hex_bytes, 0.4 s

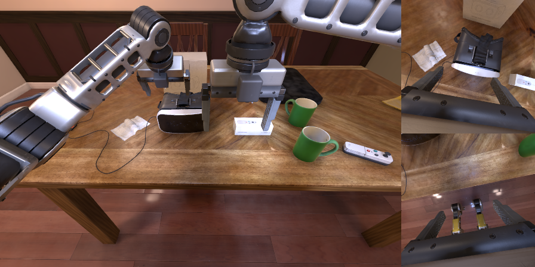R 72 216 273, 0 100 0, 100 0 2, 110. L -102 252 484, -2 88 47, 100 0 4, 110. Head -1 42. Camera 448, 0 66 75, 100 0 0

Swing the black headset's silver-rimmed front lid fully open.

80080080080080080000080F802A548008008005D1800800
